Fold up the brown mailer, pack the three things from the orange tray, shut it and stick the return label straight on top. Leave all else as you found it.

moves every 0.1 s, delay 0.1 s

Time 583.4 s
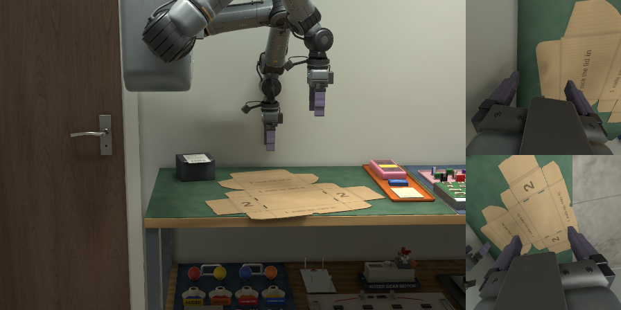C513 R559580747500600500504500400094e520467694 L528626834500600500504500400094e535505780

hold
R500497500 L500497500
R500490500e500491500 L500490500e500490500
R500482500e500482500 L500482500e500482500
R501478500e500478500 L501478500e500478500
R500479500e500479500 L500479500e500479500
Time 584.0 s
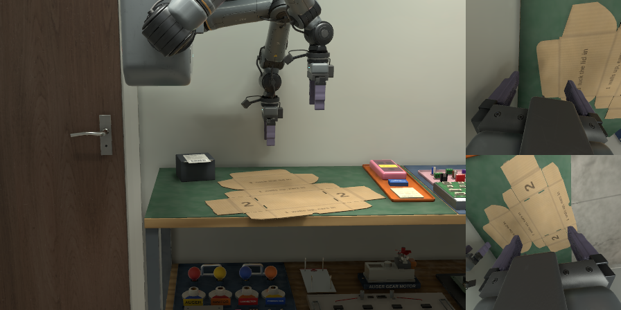C513 R559573747500600500504500400094e520460693 L528619834500600500504500400094e535498780

R500482500e501481501 L499482500e500482501
R500489500e501488501 L500490500e501489501
L500497500
L499500500
R500500500
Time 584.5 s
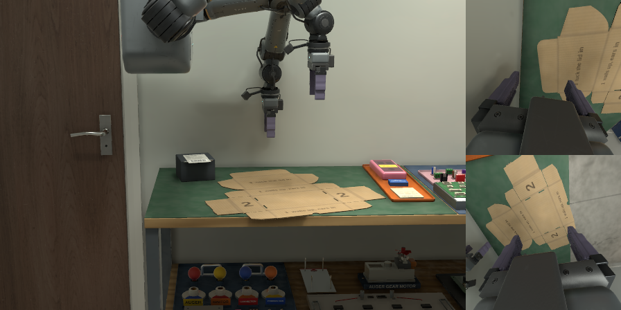C513 R559568747500600500504500400094e520454694 L527614834500600500504500400094e535493781

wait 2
B500499501
B500496505
B500492511
B500487517
B501483523
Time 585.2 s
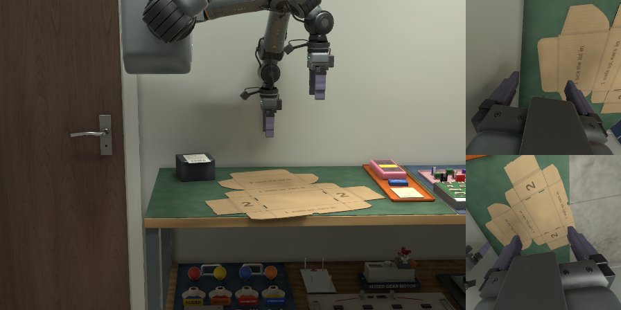C513 R559568748500600500507500400094e521454693 L525614833500600500507500400094e534493780

B501479529
B501475534
B501471539
B502468544
B502464550
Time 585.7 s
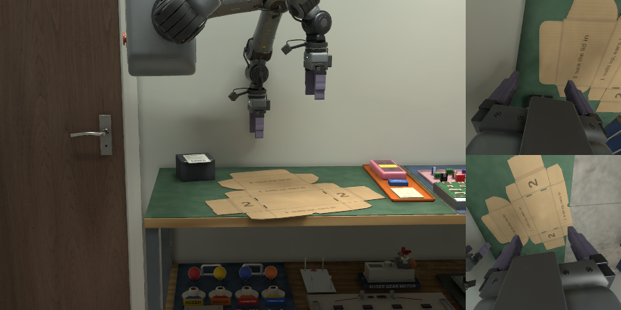C513 R557568749500600500520500402094e527454689 L513614829500600500519500402094e528493777

B502461554
B503458558
B503455562
B504452566
B504449569
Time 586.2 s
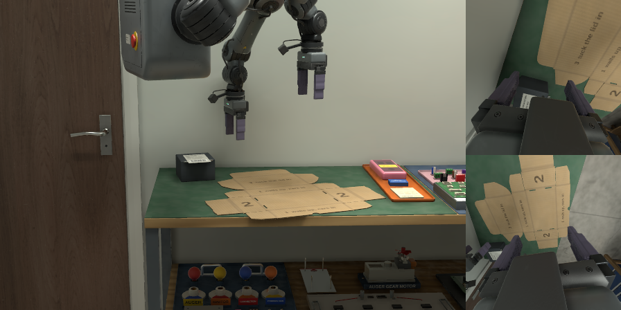C513 R554568750500600500541500409094e538454685 L492614819500600500541500409094e518493772

B504447572
B504445575
B505444578
B505443579
B505441581
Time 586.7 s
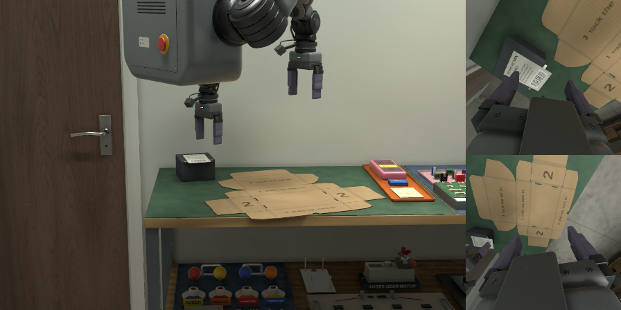C513 R549568751500600500565500424094e553454684 L471614799500600500565500424094e509493761

B505440582
B505439583
B505439583
B506440583
B506440583
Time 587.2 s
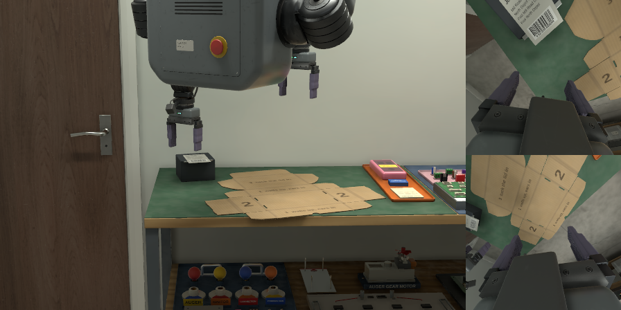C513 R544568749500600500586500449094e569454688 L455614770500600500586500449094e503493747

B505441582
B505441581
B505443578
B505444577
B504446574
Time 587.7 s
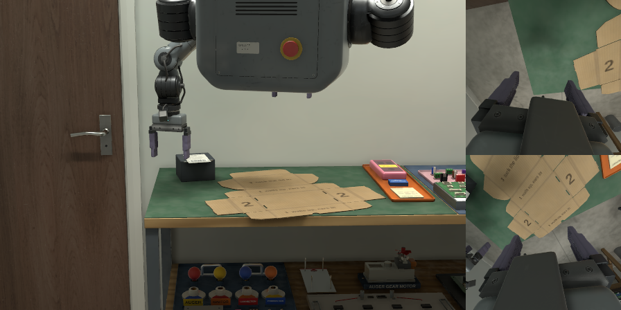C513 R540568747500600500598500478094e582454696 L448614739500600500598500478094e502493732

B504448571
B504451568
B503453565
B503456560
B503459556
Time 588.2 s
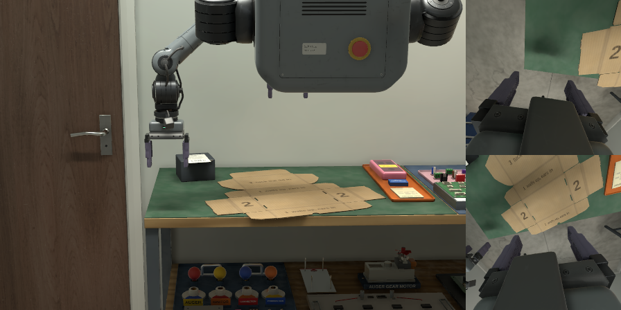C513 R537568744500600500600500505094e591454706 L450614712500600500600500505094e504493719

B502462552
B502466548
B502469542
B501473537
B500477532
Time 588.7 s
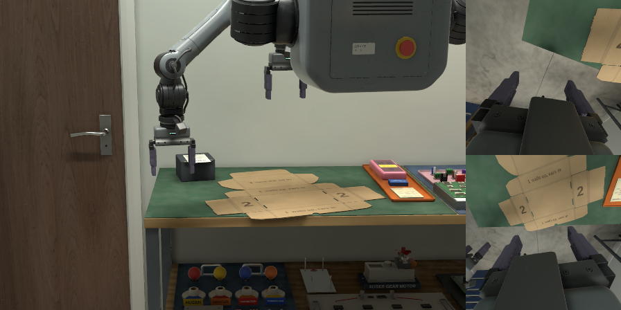C513 R535568742500600500597500523094e596454714 L456614695500600500597500523094e507493712

B500481526
B501485521
B501489515
B500493509
hold
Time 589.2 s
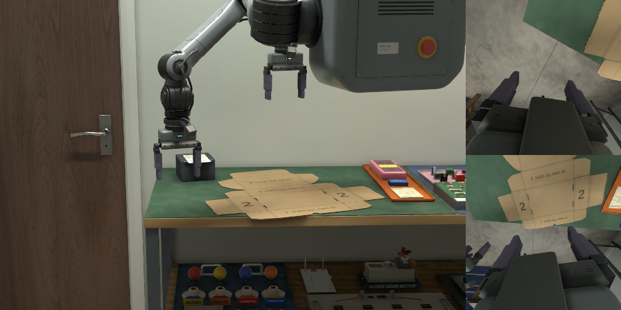C513 R534568741500600500595500532094e597454717 L460614687500600500595500531094e509493709

hold
hold
hold
R500501500500501500500
R501501500500504500500
